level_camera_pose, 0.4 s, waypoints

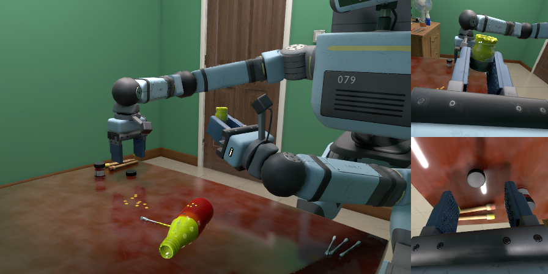R -206 269 934, 0 100 0, -64 0 -77, 64. L 34 135 701, -61 -34 71, 76 0 65, 26. Camera 326, 1 22 98, 100 -3 0
R449567483500600500436500423064 L508534425439466571576500565026

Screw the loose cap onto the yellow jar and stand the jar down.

R450571483500600500436500424041 L508534425439466571576500565021
